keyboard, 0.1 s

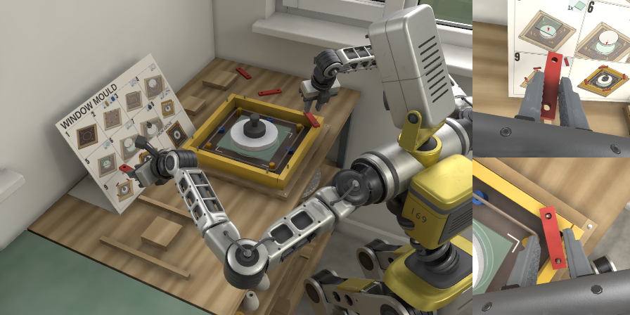R 227 887 1298, -10 94 31, 95 0 31, 29. L -284 861 977, -68 55 49, 58 0 81, 19. Base. Camera 1773, -1 64 77, 100 2 0

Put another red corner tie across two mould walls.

L> x9 B 0 0 0.9
